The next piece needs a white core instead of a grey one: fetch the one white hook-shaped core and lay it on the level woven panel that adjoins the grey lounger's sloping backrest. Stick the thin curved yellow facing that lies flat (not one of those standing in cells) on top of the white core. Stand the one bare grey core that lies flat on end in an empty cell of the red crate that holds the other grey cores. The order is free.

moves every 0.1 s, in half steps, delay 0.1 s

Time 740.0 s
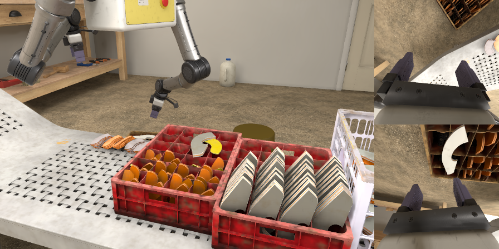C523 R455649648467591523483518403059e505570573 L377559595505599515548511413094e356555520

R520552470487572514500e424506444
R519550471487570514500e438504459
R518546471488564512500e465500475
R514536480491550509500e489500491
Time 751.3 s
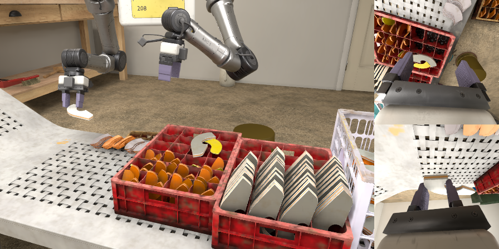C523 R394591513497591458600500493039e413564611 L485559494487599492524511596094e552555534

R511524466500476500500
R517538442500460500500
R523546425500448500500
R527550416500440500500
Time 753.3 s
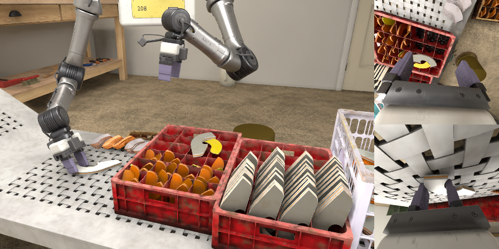C523 R410631469538591482542500591039e381571556 L486559494487599492524511596094e552555534

hold
hold
hold
hold
R495482502 L508506497495514498500e527484494
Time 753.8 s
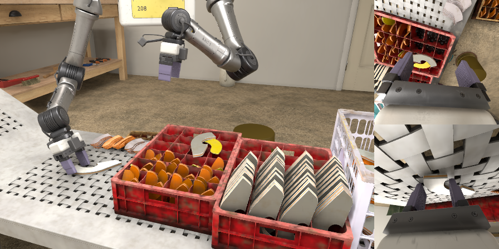C523 R410631469538591482542500591052e381571556 L486559494487599492524511596094e552555534

R492462503 L516516494489530495500e555466485
R497438501 L529524489482548492500e582446480
R505428498 L535532485478562490500e584448490
R508436497 L541534481474568490500e574458505
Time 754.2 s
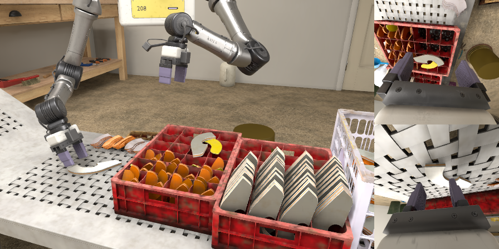C523 R409619469538591482542500591052e377570558 L490564492489598484554519582094e566546531

R505456498 L541536483474570490500
R502476501 L537536486474572488500
L537536486474572488460e553482528
L538536484473572488460
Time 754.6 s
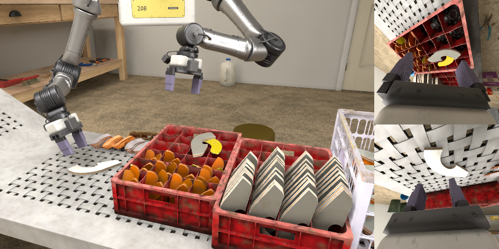C523 R409613469538591482542500591052e376569557 L498572489485595473588525541094e578541536

L538536484473572488460
L538534484473572488500
L537534486474572490500
L537536486474572490461
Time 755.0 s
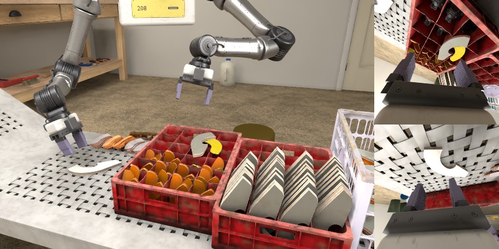C523 R410613469538591482542500591052e376569557 L505578486478591465598521494083e586537540

L535536485474572488500
L534534487474570488500e535462509
L532530488474566488500
L526524490480550491500
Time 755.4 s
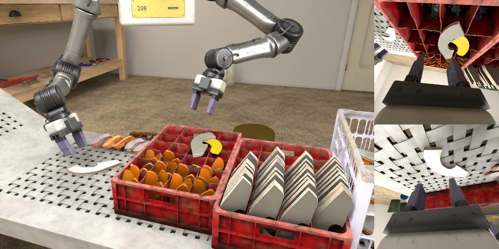C523 R410613469538591482542500591052e376569557 L513586483465586463579506439048e596529544

L516516494487534494500
L507508499495518498500
hold
L500500500
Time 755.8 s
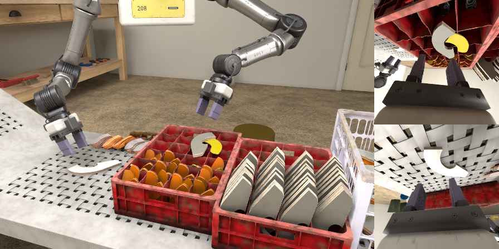C523 R410613469538591482542500591052e376569557 L516588482461585464568500427048e597526544

hold
L499504497
L493520492
L486542487500502500500
L479560484
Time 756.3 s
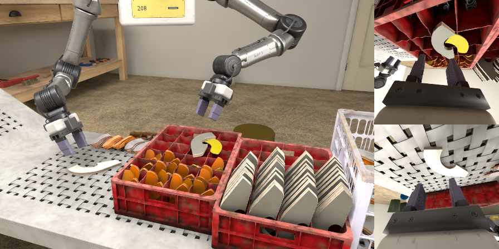C523 R410613469538591482542500591052e376569557 L515591481461585464568500427048e595529543

L478566481499502502500
L485556489
L495538496
L503518499
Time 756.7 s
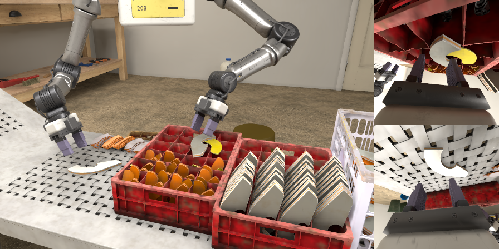C523 R409613469538591482542500591052e376569557 L511603478460584464567500426048e589534541

L502506501
hold
L500500500500500500460
L500498500500500500460
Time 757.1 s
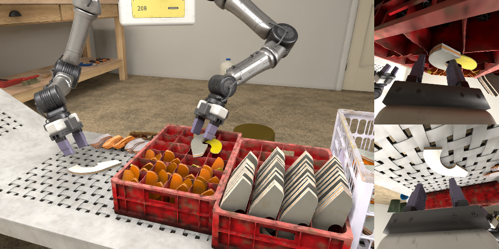C523 R410613469538591482542500591052e376569557 L512605478460585464567500426048e589535542

L500498500500500500460
hold
hold
L500500500500500500460
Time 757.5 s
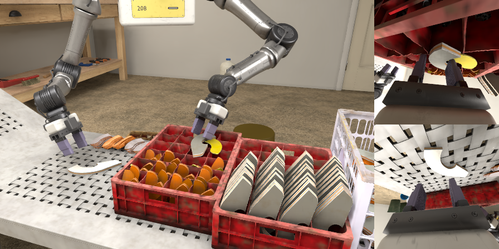C523 R410613469538591482542500591052e376569557 L512605478460585464567500426037e589535542

hold
hold
L500498500
L500486500
L501472498
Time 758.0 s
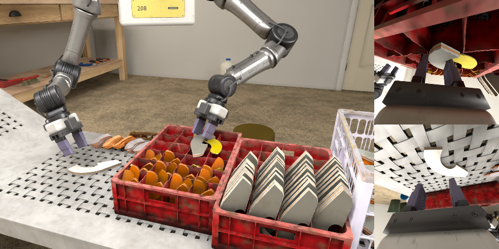C523 R410613469538591482542500591052e376569557 L512604478460585464567500426036e590534542

L501456498
L500448500
L500454500e514474493
L500466500
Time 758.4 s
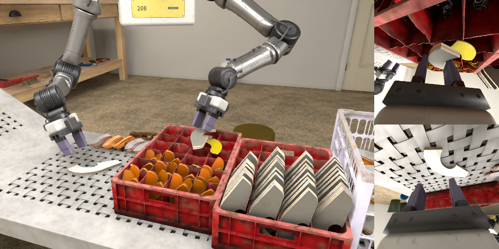C523 R410613469538591482542500591052e376569557 L512597478460585464567500426036e592531541

L500484500
hold
L500500500
hold
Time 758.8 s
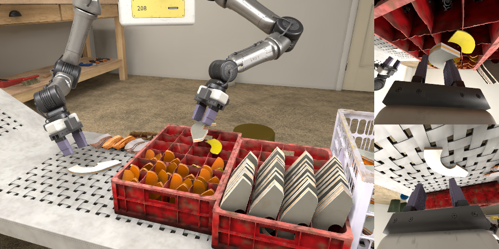C523 R410613469538591482542500591052e376569557 L512592478460585464567500426036e593529540

L501498498500498500500
L507492494502488510500
L514484489506476520500
L523476482511462534500
L531470475514450546500
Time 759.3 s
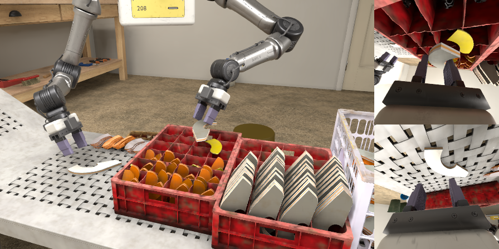C523 R409613469538591482542500591052e376569557 L513590476457582462575509435036e595529544

L537468471515444550500
L538466469516442551500
L538468469516440551500
L541470468516440551500
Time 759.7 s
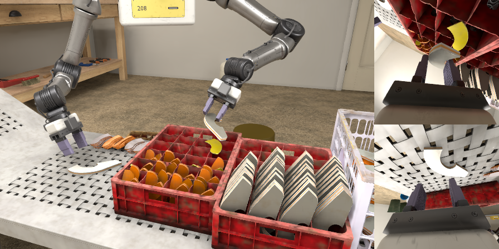C523 R410613469539591482542500591052e376569557 L520584471448571453585540466036e598531551

L541472468515442550500
L543472467516442551500
L546476466516440551500
L547478464516440551500
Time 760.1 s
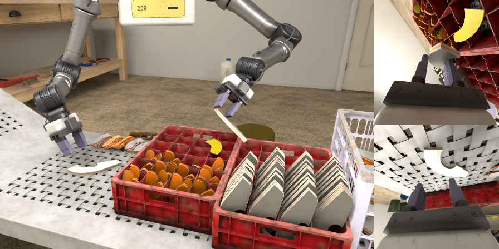C523 R410613469538591482542500591052e376569557 L529578464447558438570571507036e598536560

L546478466515440550500
L546478466515440550500
L548482467516440551500
L549484465516440553500e444556517
